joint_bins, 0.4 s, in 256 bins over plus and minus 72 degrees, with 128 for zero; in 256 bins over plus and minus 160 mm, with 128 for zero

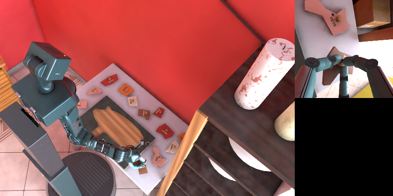R joints 73 -3 106 35 -91 47, 261 -350 76, 23 -57 -79, -65 -69 31, 9, tips 0 -16 151, 6 4 148, -13 7 151. Torso joints 765. Base. Camera -202 -645 1736, 42 30 -86, 68 -73 8

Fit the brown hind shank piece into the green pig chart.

106 115 142 111 150 172 0 128 128 128 128 128 129 128 127 128 128 128 128 128
